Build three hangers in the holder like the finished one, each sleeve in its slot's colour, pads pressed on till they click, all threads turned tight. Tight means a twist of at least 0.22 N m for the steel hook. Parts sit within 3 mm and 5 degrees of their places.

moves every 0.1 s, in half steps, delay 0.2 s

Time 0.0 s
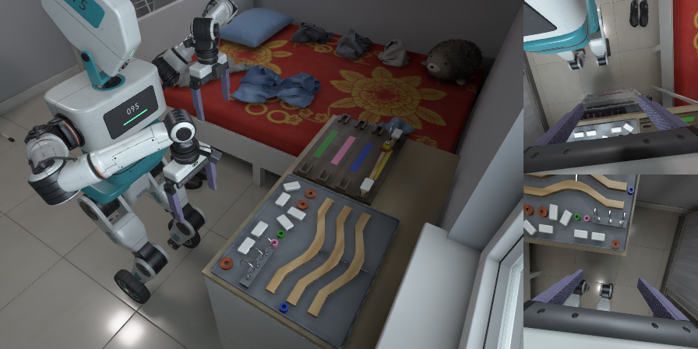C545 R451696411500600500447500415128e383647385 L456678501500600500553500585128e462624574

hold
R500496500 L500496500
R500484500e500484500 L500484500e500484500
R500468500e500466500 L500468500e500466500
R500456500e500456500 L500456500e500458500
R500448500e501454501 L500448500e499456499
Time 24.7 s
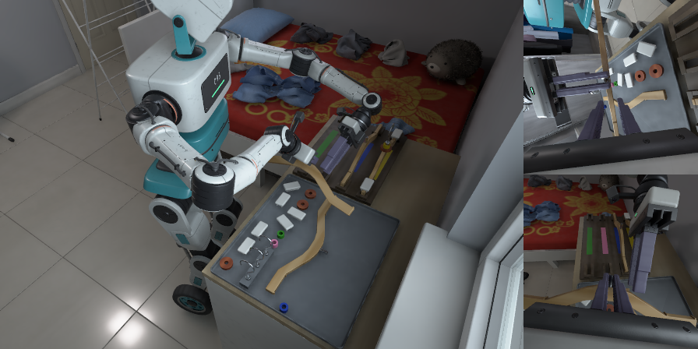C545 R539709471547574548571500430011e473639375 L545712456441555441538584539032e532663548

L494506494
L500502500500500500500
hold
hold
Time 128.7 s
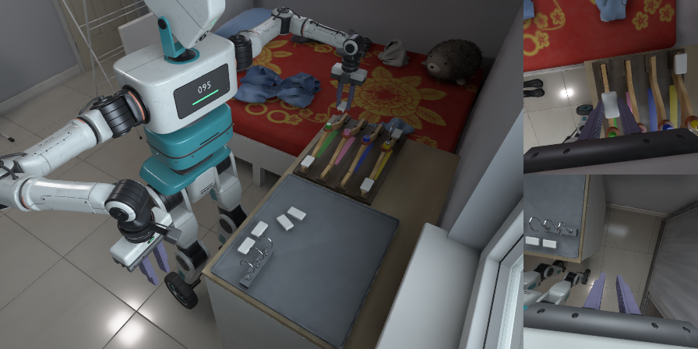C545 R437695354500600500449500414026e365635372 L581722568499600499585500447033e514645601

L519570537
L511558514
L503532503
L500508500
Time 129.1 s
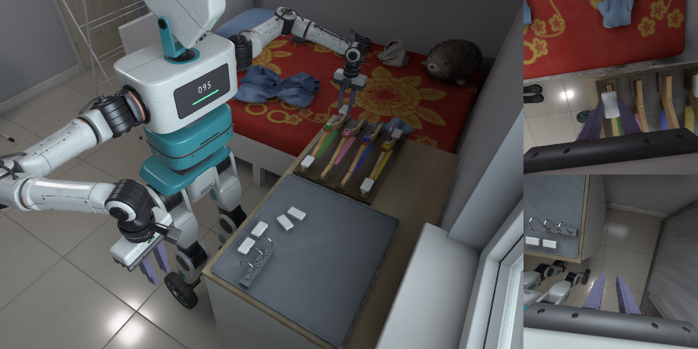C545 R437695354500600500449500414026e365635372 L585736577500600500585500447033e517645600

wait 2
L500500500
hold
L500506500
L499516499
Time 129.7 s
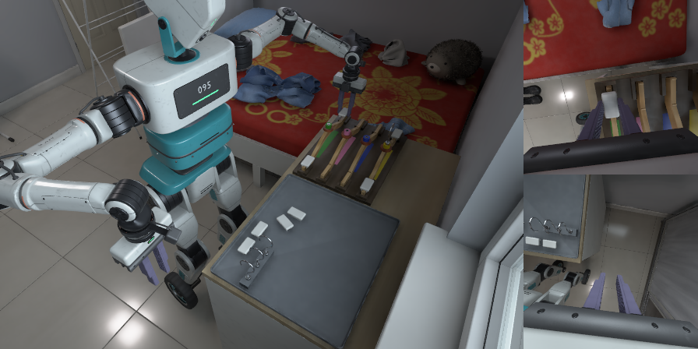C545 R437695354500600500449500414026e365635372 L585738577500600500585500447033e518645599

L499520499
L501518499
L501516499
L500514500
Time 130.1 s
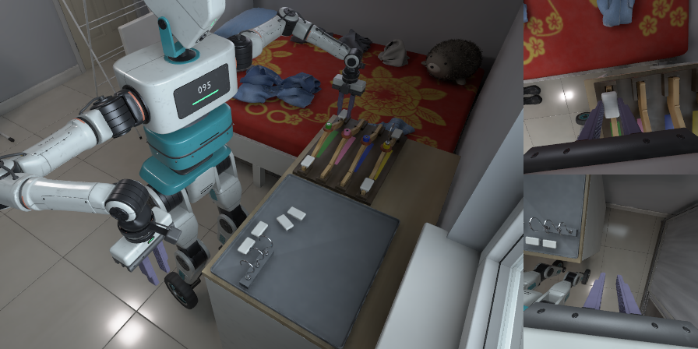C545 R437695354500600500449500414026e365635372 L585741577500600500585500447033e519645598

L500510500
hold
hold
L500512500
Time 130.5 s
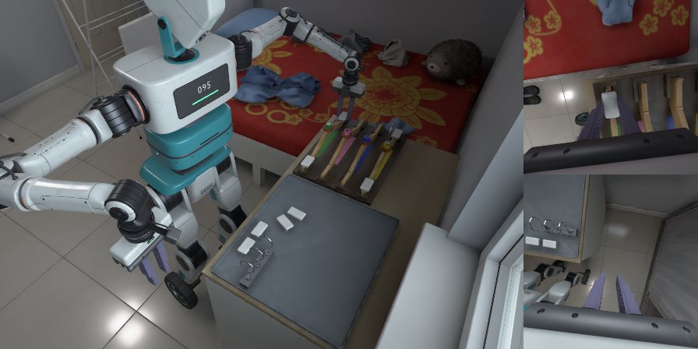C545 R437695354500600500449500414026e365635372 L585743577500600500585500447033e520645598

L500520500
L500526500
L500530500
L500534500
L500538500
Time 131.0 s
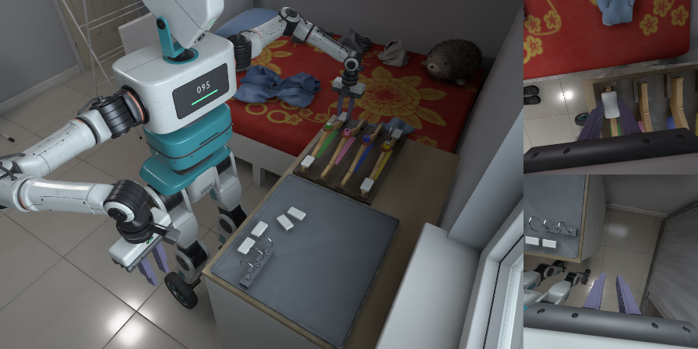C545 R437695354500600500449500414026e365635372 L585744577500600500585500447033e521645597

hold
L500536500
L500528500e499508499
L500518500
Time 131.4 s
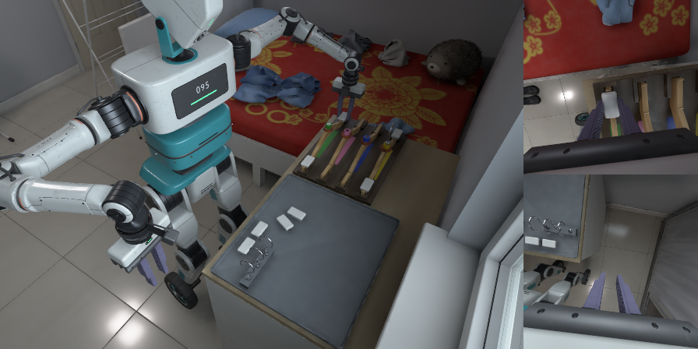C545 R436695354501600500449501414026e365635372 L585744577500600500585500447033e521645597

L500510500
L500506500
L500504500
hold
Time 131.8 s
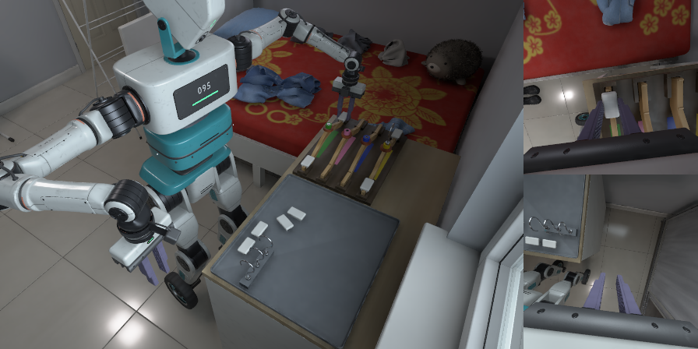C545 R437695354500600500449500414026e365636372 L585744577500600500585500447033e520646598

hold
L500502500500500500510
L500500500500500500509
hold
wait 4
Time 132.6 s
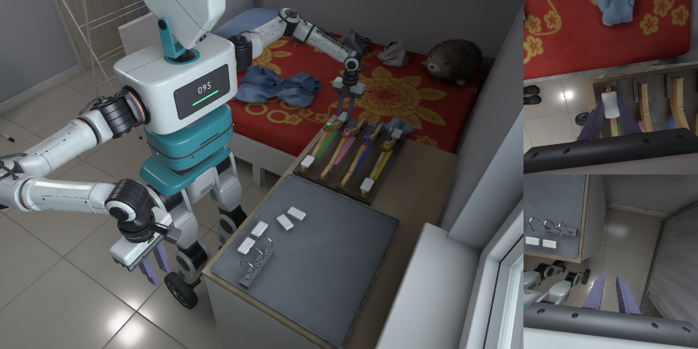C545 R437695354500600500449500414026e365636372 L585744577500600500585500447042e520646598

hold
L500478500
L499450496
L495426486500496500500
L489416477500492500500
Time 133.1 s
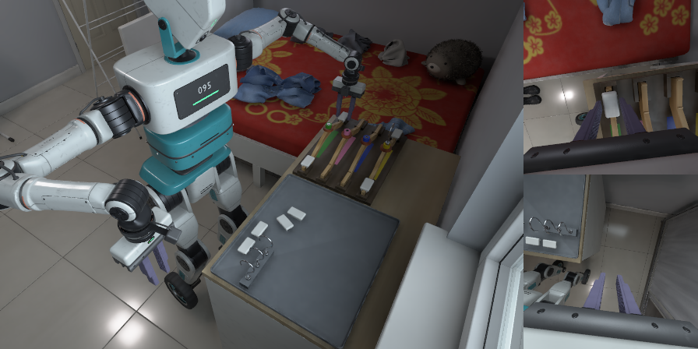C545 R437695354500600500449500414026e365636372 L585742577500600500585500447042e519646598

L478424454500484500500
L469440433500478500500e491504503
L462462417501472501500e501508499
L457480409500470503496
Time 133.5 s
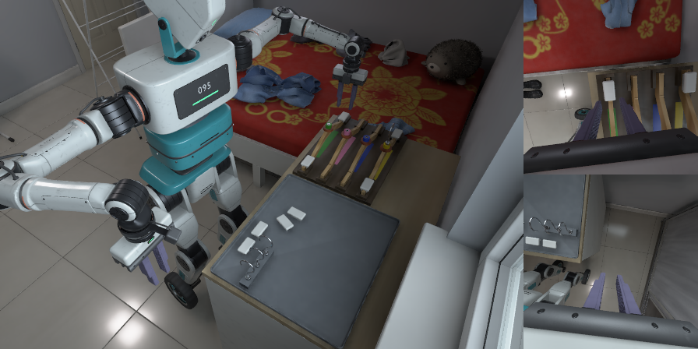C545 R437695354500600500449500414026e365636372 L581723569501600500589499455042e514645602

L455494404499468501500
L455500404499468501500
L455506404499468501500
L457512406499468501500
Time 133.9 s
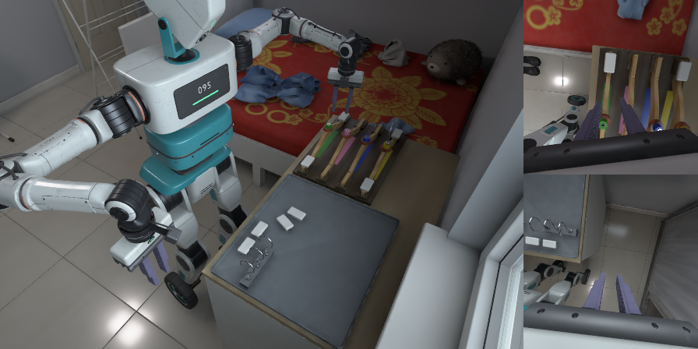C545 R437695354500600500449500414026e365636372 L572719549501600501597499477042e518645599

L458514404499468501500
L457516406499468501500
L457518406499468501500
L457520406499468501500
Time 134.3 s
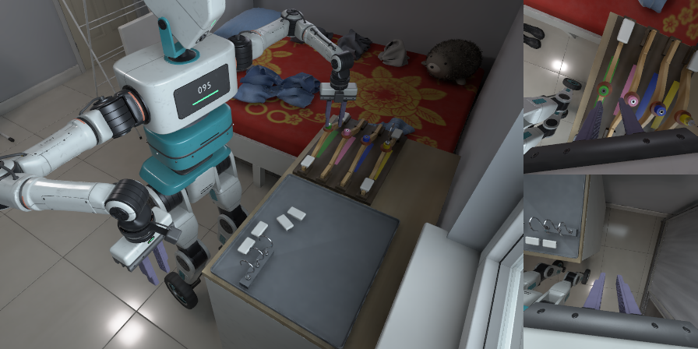C545 R437695354500600500449500414026e365636372 L564721530500600501600500498038e525645594

L457522406499468501500
L455522407499468501500e555502428
L458522407499468499500e553502422
L458524407499468499500e549506412
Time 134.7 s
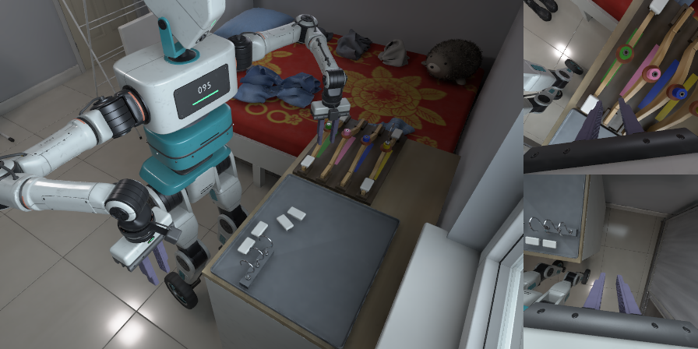C545 R437695354500600500449500414026e365636372 L554725509500600501598500522038e538646581

L457526409499468501500
L458526407499468501500
L458526407499468501500
L458528410497468500500
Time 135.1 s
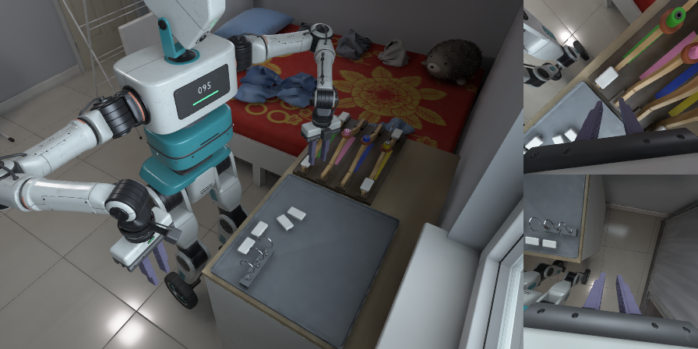C545 R437695354500600500449500414026e365636372 L544732486500600501588500548038e551648555

L458530410499468499500e511522398
L458528410500470500500e504518397
L459528409499470501500e495522402
L459530411497470500500e488526409
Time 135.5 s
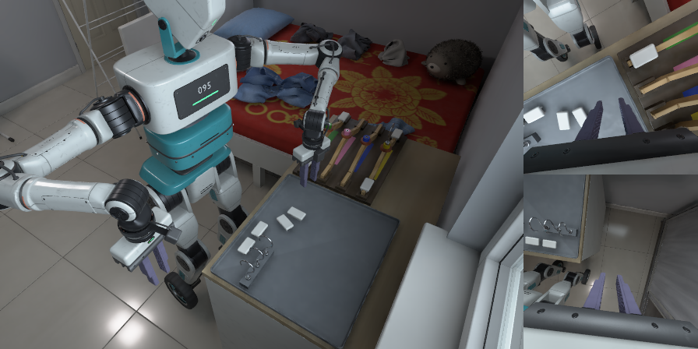C545 R437695354500600500449500414026e365636372 L535737468500600501576499565038e554652538

L466524427497476500500
L477516447499482499500
L488510473
L496504493499498501500
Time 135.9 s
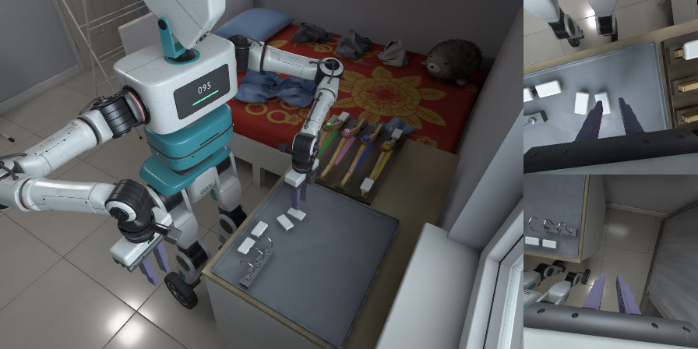C545 R437695354500600500449500414026e365636372 L526744448500600501559500581038e551658515

hold
hold
L500512500
L500526500
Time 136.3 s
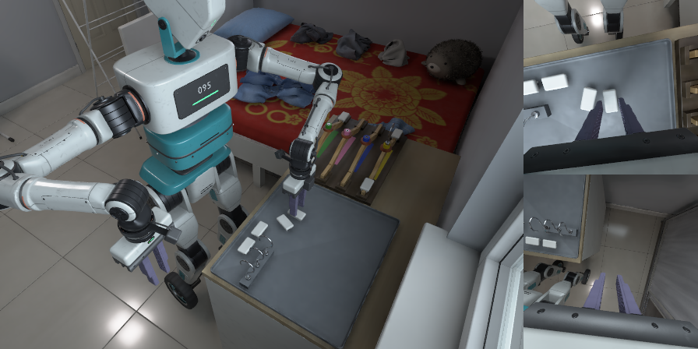C545 R437695354500600500449500414026e365636372 L525745446500600500556500583038e550659514

L500530500
L500528500
L500518500
hold
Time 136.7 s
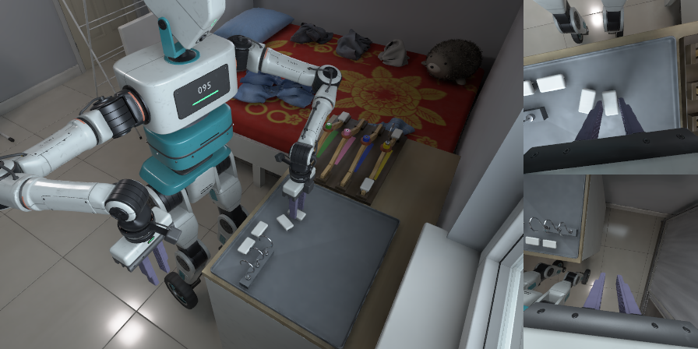C545 R437695354500600500449500414026e365636372 L525750446500600500557500582038e550662513

hold
L500500500499500499462
hold
hold
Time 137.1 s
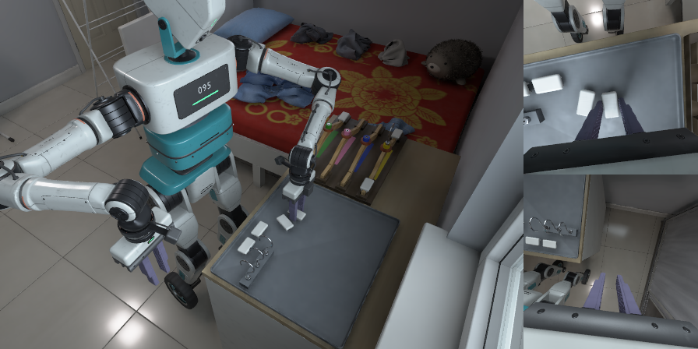C545 R437695354500600500449500414026e365636372 L525751446500600500557500582038e549662514

hold
hold
hold
hold
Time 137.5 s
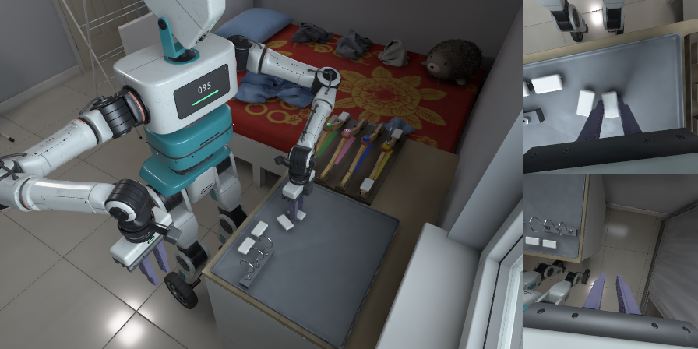C545 R437695354500600500449500414026e365636372 L525751446500600500557500582033e550662514

hold
L504482510
L511462523
L522448546
L528444564e518460568
L527454566
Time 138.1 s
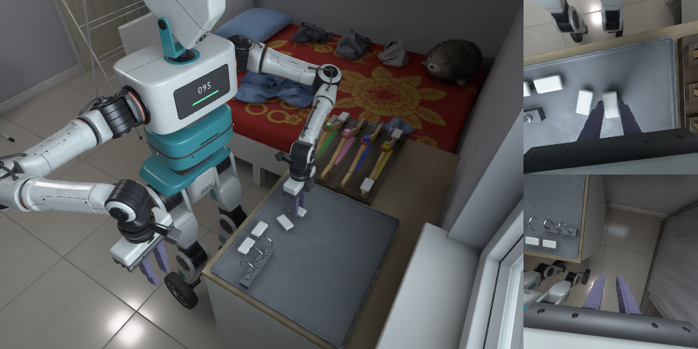C545 R437695354500600500449500414026e365636372 L526747448500600499557500582033e551660517

L523468553
L512482530
hold
hold
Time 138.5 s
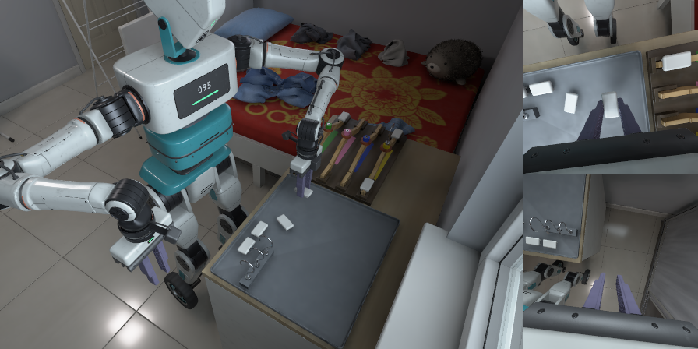C545 R437695354500600500449500414026e365636372 L532737461500600499557501582033e554653532

hold
B500500499
B500500490
B500500473
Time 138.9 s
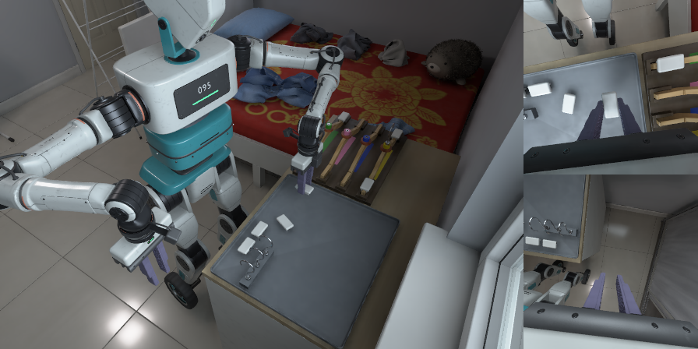C545 R437695354500600500448500414026e364636372 L532736462500600500557500582033e554653533

R497500500 L499500499 B500500456
R496500498 B500500445
L499500499 B500500441
B500500444
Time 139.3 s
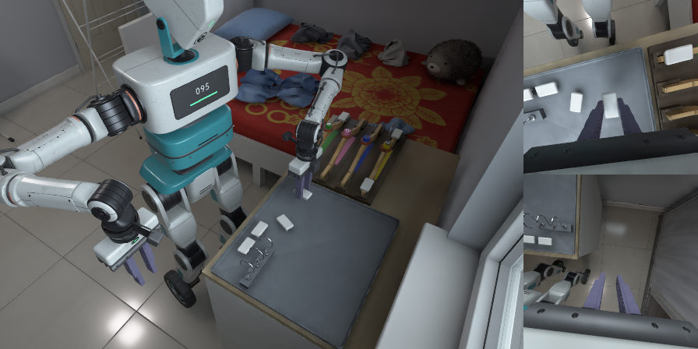C545 R423695354500600500440500420026e350636381 L529737452500600500565500576033e557653517

R500500500 B500500454
B500500469
R501500501 B500500487
R504500502 L503500503
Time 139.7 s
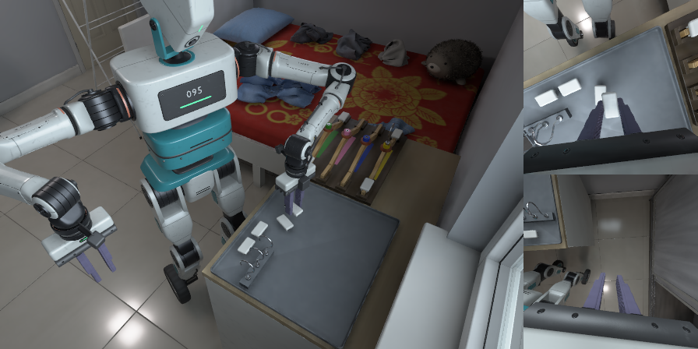C545 R400695357500600500428500430026e334636394 L520737437500600500576500565033e559653498

hold
hold
hold
L507480510500502500500
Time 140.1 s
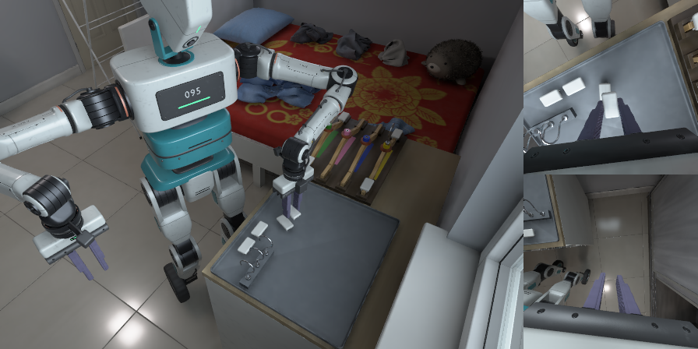C545 R399695357500600500428500431026e334636394 L520737436500600500576500564033e559653498

L519460523500506500500
L537452545500514500500
L554454565500520500500
L564462575501522501500
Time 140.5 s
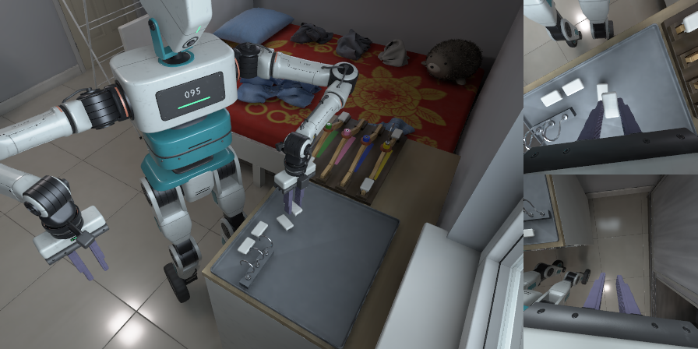C545 R399695357500600500428500431026e334636394 L522732438500600499578500563033e560651502

L566470578503524500500
L566476581501524499500
L568480582501524499500
L568482582501524499500
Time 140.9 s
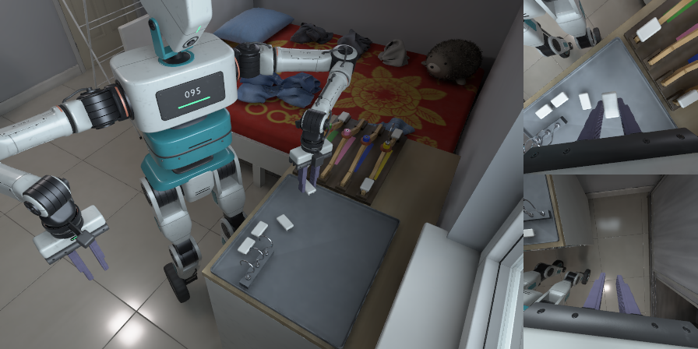C545 R399695357500600500428500431026e334636394 L535723454500600499587501549033e562647524

L569484581501526499500
L569488581501526499500
L569490581503524500500
L568492582503524500500
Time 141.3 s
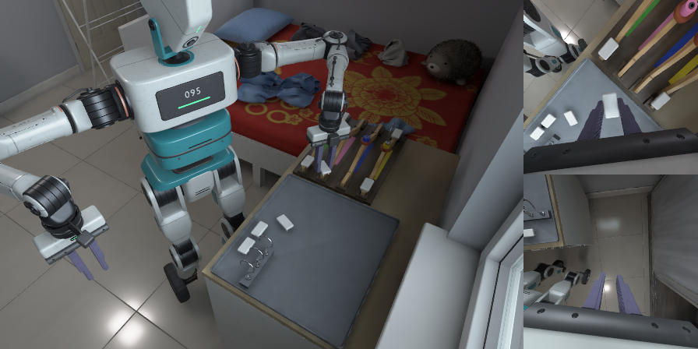C545 R399695357500600500428500431026e334636394 L552719475500600499596500529033e555645553

L569494581501526499500
L569496583501526499500e461502557
Re499504499 L569498583501526499500e462506547
L569498581500526500500e468508539
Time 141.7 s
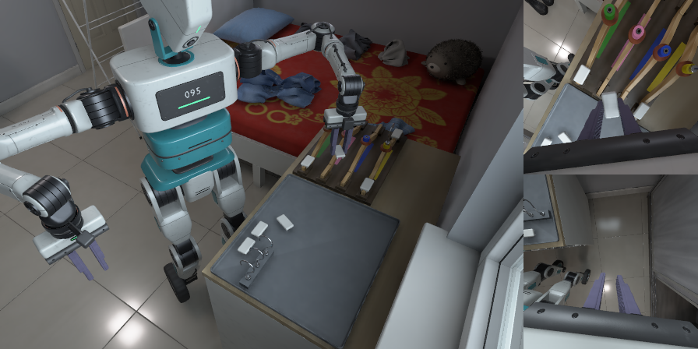C545 R399695357500600500428500431026e334636394 L565717491499600500599501513033e548644564

L569502581500526500500
L569506583501526499500
L570504582502526496500
L569508581500524497500
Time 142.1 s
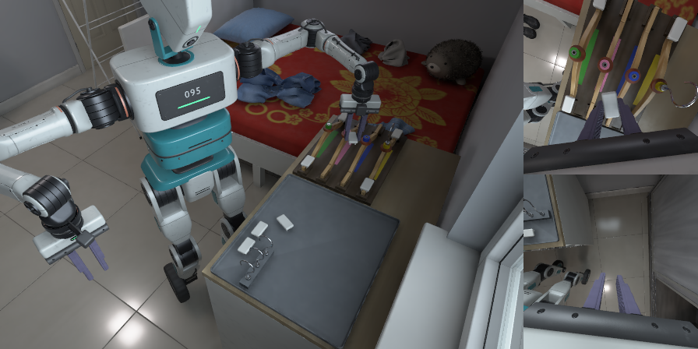C545 R399695357500600500428500431026e334637393 L580717510498600499600502493033e541645573

L569512581501524499500
L569514581501526499500
L568520579501526499500
L568526579500524497500e512504486
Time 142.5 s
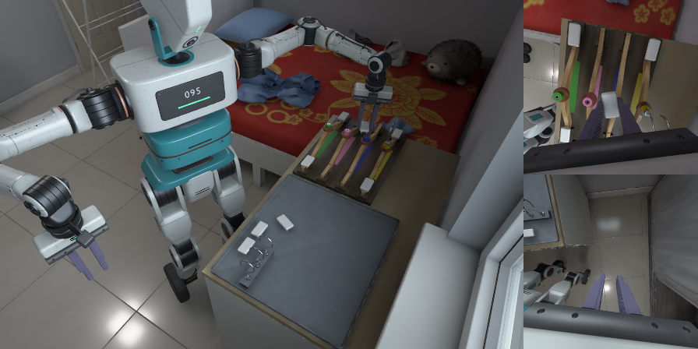C545 R399695357500600500428500431026e334637393 L598719530499600500596501472033e539645575

Re500494500 L566532578500524497500e517508483
L561546569501524499500
L555556561503520497500
L537558542503514497500
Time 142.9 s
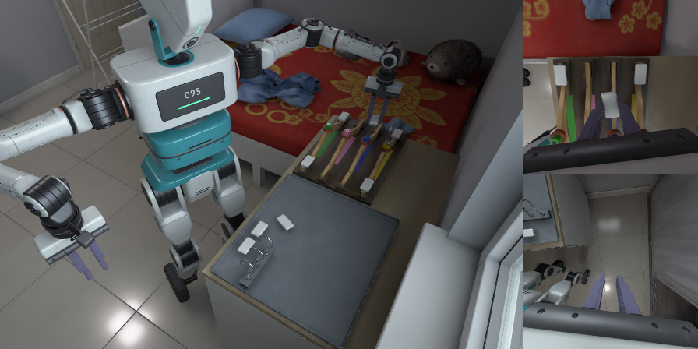C545 R399695357500600500428500431026e334636394 L612726548499600499589500455033e543645570

L519552520500508497500
L510532507
hold
hold
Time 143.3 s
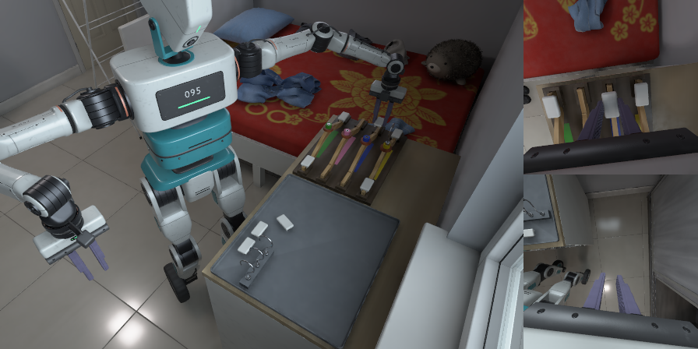C545 R399695357500600500428500431026e334636394 L619738556500600500585500447033e548646564

hold
hold
L499510499
L499520499501502501500
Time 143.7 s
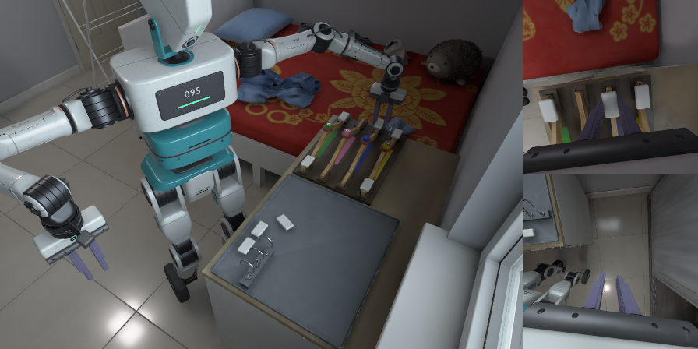C545 R399695357500600500428500431026e334636394 L619738556500600500585500447033e548646564

L499520499
L500516500
L499514501
L500512500
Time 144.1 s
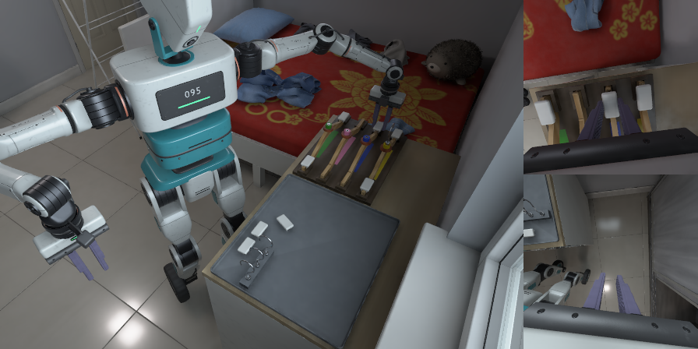C545 R399695357500600500428500431026e334636394 L619742556499600500584501446033e550646562

L501508499
hold
hold
L500512500
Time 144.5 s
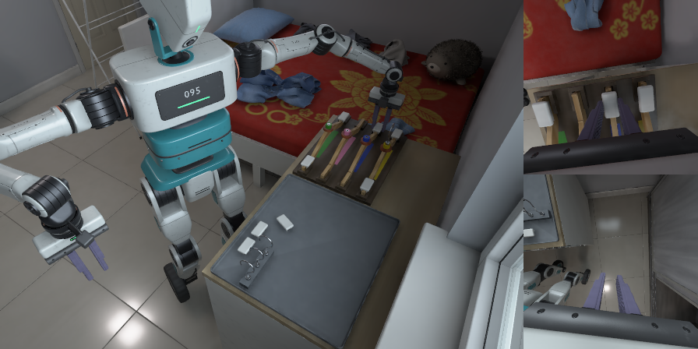C545 R399695357500600500428500431026e334636394 L619743556499600500584501446033e550646560

L500520500
L500526500
L500532500
L501534499500500500500
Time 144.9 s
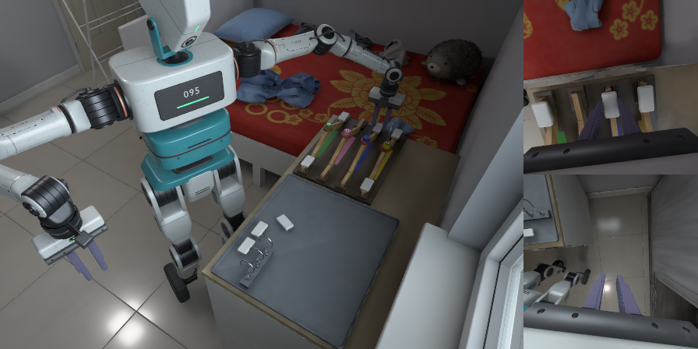C545 R399695357501600500428500431026e334636394 L619743556500600500585500447033e551647560

L501538499
hold
hold
L500528497
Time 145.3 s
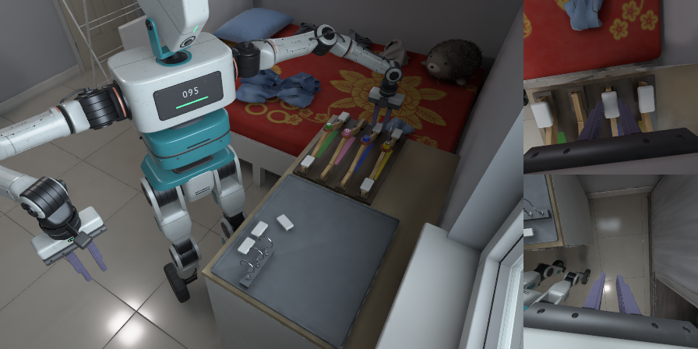C545 R398695357501600500428501431026e334636394 L619743556500600500585500447033e551647559

L500516497
L500510497
L501504499
hold
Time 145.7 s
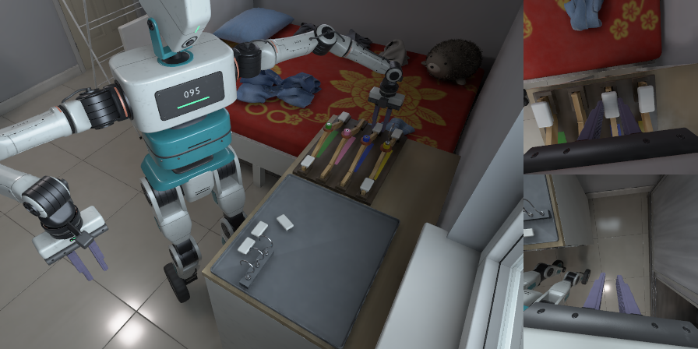C545 R399695357500600500428500431026e334636394 L619743556500600500585500447033e550647561

L501502499
hold
hold
L500502497500500500510
L500500497500500500509
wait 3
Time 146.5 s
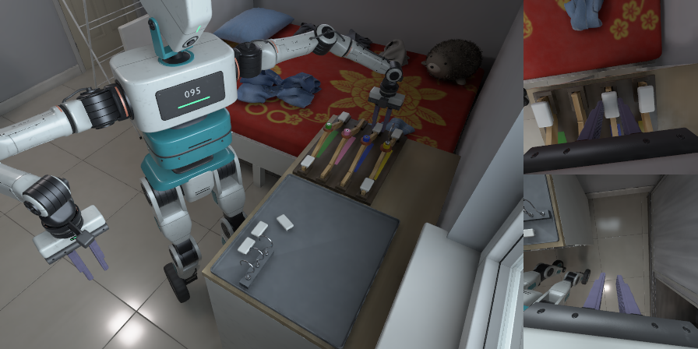C545 R399695357500600500428500431026e334636394 L619743556500600500585500447033e550646561

hold
hold
hold
L497478497
L493454493500498500500
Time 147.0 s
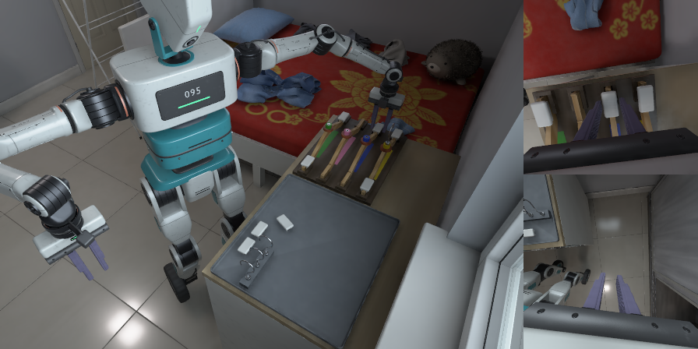C545 R399695357500600500428500431026e334636394 L619743556500600500585500447042e550646561

L479436478500492500500
L463430461500488500500
L450438445500486500500e465502542
L442454434501482501500e470506532
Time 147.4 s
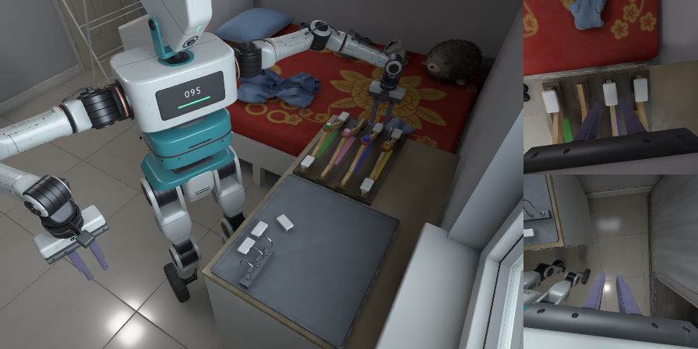C545 R399695357500600500428500431026e334636394 L614730551500600500587500451042e544645570

L435468427501480501500
L431478425499478501500
L429488424497478503500
L431494422498478504500
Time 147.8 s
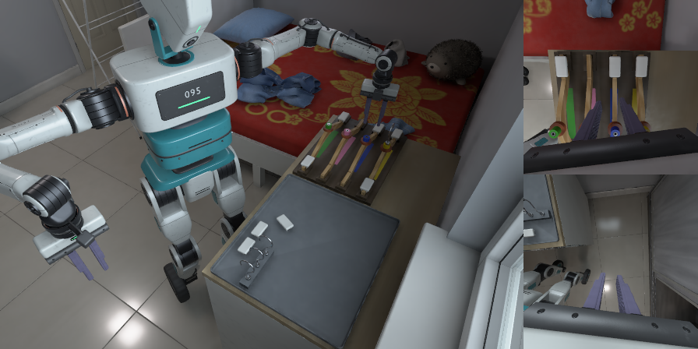C545 R399695357500600500428500431026e334636393 L603722537501600501593499462042e539646575

L430500421500478503500
L430504421500480503500e507506490
L430506421499480501500
L431506422499478501500
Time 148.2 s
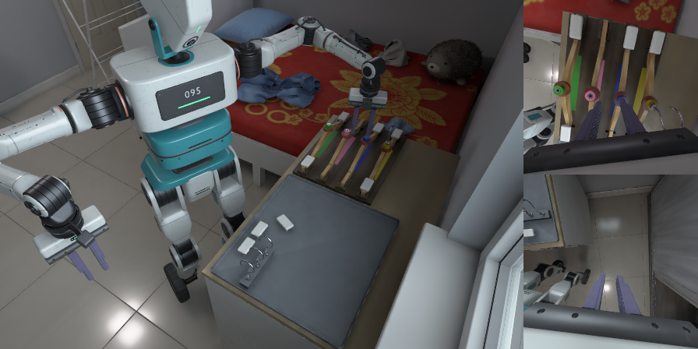C545 R399695357500600500428500431026e334636393 L587721520501600501598499479042e538645576

L429510424500478503500
L431512422499478501500
L434514422499478501500
L432514424499478501500
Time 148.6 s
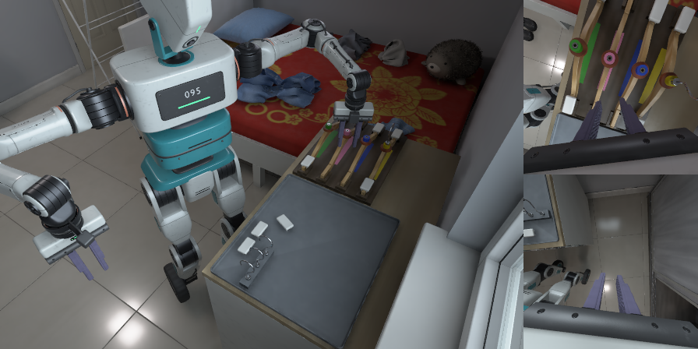C545 R399695357500600500428500431026e334636393 L570723500501600501600499497042e544645569

L432516424499478501500
L432518424499478501500
L432518424499478501500
L432520424499480501500
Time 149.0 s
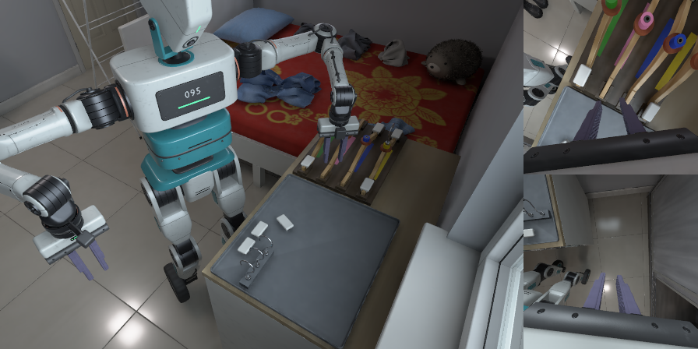C545 R399695357500600500428500431026e334636393 L555727483501600501599499513042e553645556

L432520424499480501500e534504409
L434522425499478501500e528502402
L436522425499478501500
L434526425499478501500
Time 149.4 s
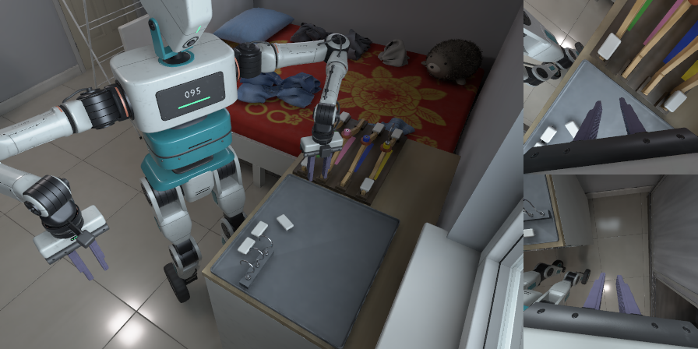C545 R399695357500600500428500431026e334636394 L540731466500600501596499529042e561647536

L434526425499478501500
L435528427499480501500
L436530428500480500500e488520398
L439532431500480500500e481518402
